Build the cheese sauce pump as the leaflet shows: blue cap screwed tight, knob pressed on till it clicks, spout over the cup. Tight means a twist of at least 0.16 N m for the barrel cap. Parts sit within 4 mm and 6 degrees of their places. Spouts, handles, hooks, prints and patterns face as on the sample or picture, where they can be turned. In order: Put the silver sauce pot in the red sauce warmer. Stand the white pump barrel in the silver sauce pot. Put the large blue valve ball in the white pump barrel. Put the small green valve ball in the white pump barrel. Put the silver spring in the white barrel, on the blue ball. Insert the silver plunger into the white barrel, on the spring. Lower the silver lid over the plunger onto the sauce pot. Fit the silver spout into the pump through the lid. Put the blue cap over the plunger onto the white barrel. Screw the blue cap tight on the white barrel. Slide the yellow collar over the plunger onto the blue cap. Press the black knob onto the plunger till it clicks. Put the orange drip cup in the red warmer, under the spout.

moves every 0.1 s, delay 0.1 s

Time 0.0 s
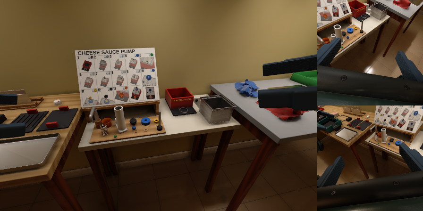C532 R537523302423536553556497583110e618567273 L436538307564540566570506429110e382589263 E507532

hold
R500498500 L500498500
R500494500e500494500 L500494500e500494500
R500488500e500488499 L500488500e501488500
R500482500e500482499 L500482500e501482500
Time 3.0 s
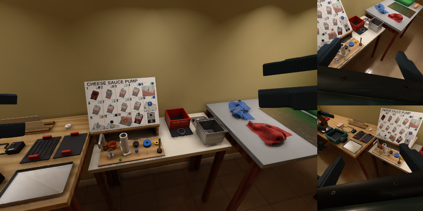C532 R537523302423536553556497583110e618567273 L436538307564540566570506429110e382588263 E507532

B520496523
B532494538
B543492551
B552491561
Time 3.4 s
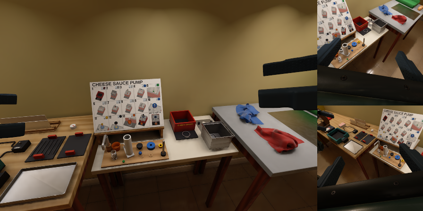C532 R537522302423536553556497583110e618567273 L436538307564540566570506429110e382588263 E507532

B559490569
B563490575
B566490578
B565490577
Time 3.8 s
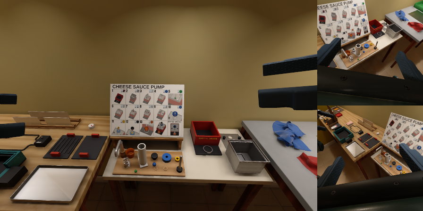C532 R537522302423536553556497583110e618567273 L435538307564540566570506429110e382588263 E507532

B563490574
B558491568
B550492559
B541493549
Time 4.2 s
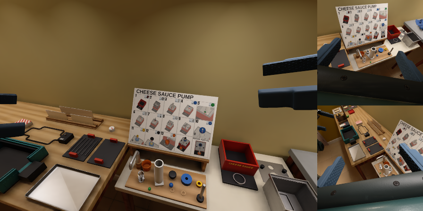C532 R537523302423536553556497583110e618567273 L435538307564540566570506429110e382588262 E507532

B531494538
B519496524
hold
hold
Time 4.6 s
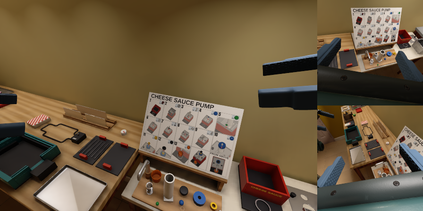C532 R537523302423536553556498583110e618567272 L436538307564540566570506429110e382588262 E507532

hold
hold
hold
hold
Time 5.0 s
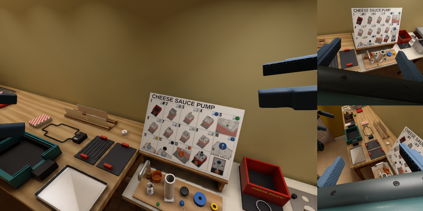C532 R537522302423536553556497583110e618567273 L436538307564540566570506429110e382588263 E507532

hold
E497502
E479514
E449533
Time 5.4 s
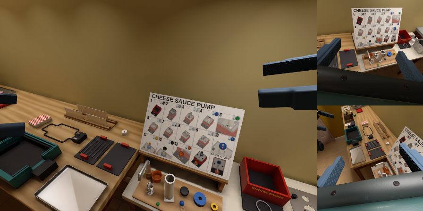C532 R537522302423536553556497583110e618567273 L435538307563540566570506429110e382588263 E506532

E417554
E398566
E399565
E421551
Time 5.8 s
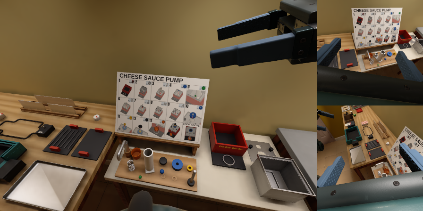C542 R517519310412536530532497595110e602564305 L417534287543540581587506450110e378585230 E491542

hold
hold
hold
hold
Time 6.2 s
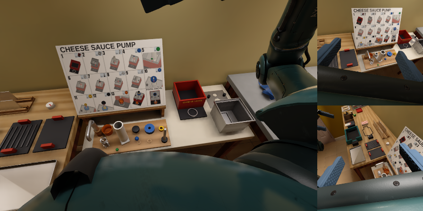C552 R495516313407536506505497600110e579561331 L405531265520540589597506475110e382582200 E475552

hold
hold
hold
R504508506499503499500
R508516513497507497500
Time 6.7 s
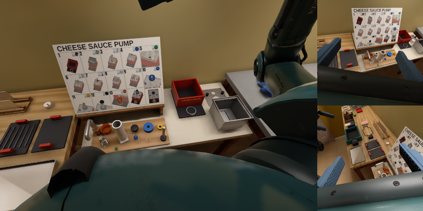C552 R495516313407536506505497600110e579560331 L405531264520540589597506476110e383582199 E475552

R513527522495511495500
R517535528494514494500
R520541532494516493500
R521542533493517493500
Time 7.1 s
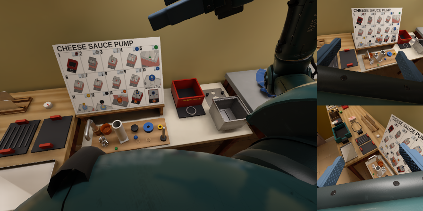C552 R501528323412543518522504598110e587567325 L405531264520540589597506476110e383582199 E475552

R522542533493517492500e518521475
R522542533493517492500
R522543533493517492500
R522542533493518492500
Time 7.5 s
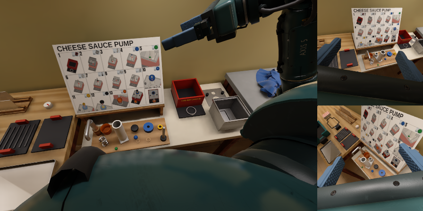C552 R510546337423555533545510589110e595576314 L405531264520540589597506476110e383582199 E475552

R522542533493518493500
R523542532493517493500
R523543532493517492500
R523542532493517492500
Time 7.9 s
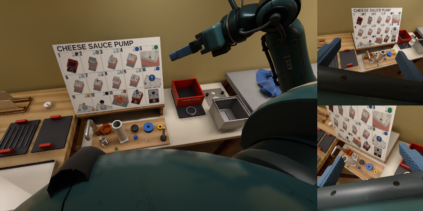C552 R519564350439566544567512574110e600581305 L405531264520540589597506476110e383582199 E475552

R523541531493517493500
R523541530493517493500
R524542531493518492500e498504498
R524542531493518492500
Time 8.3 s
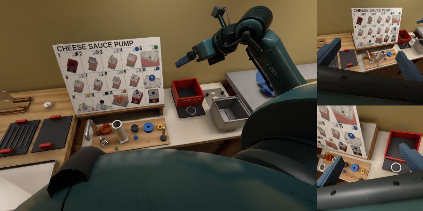C552 R529581363458576550584511554110e602582301 L405531264520540589597506476110e383582199 E475552

R523541530493517493500
R523540529494517493500
R522539528494516493500
R521536526494515493500
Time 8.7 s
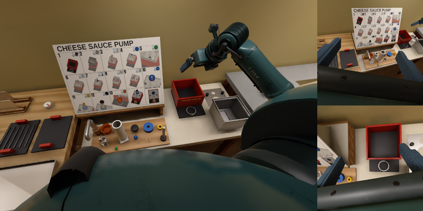C552 R537596374477584550594506534110e600584302 L405531264520540589597506476110e383582199 E475552

R516528520495512495500
R511518513497508497500
R505509506499504498500
hold
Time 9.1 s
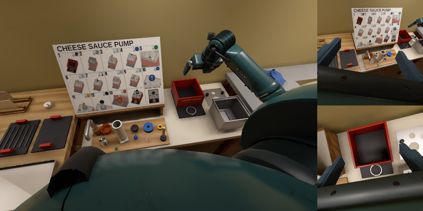C552 R545609383492588546599500516110e596585305 L405531264520540589597506476110e383582199 E475552

hold
hold
hold
R507503495500500501478
R514506490e512501485
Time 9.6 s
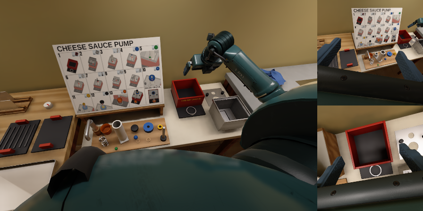C552 R545609384493588546599500516110e596586305 L405531264520540589597506476110e383582199 E475552

R524511483500500500500e520500476
R530515479e525497468
R536518475
R537518474
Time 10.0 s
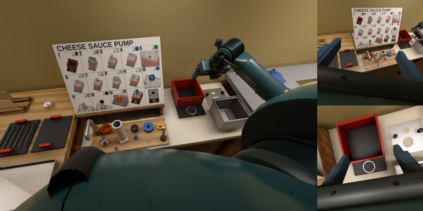C552 R554613377492588546599500516088e603585295 L405531264520540589597506476110e383582199 E475552

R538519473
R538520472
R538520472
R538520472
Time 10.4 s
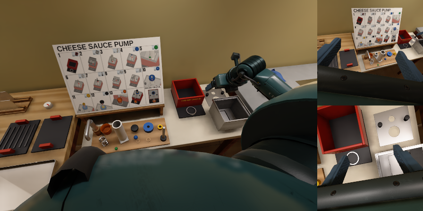C552 R569621366492588546599501516088e612584277 L405531264520540589597506476110e383582199 E475552

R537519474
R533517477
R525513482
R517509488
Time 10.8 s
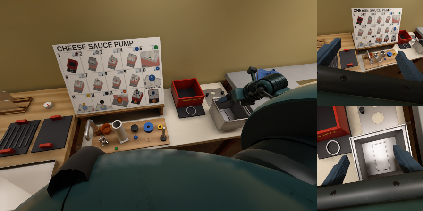C552 R584629355492588546599501516088e613584259 L405531264520540589597506476110e383582199 E475552

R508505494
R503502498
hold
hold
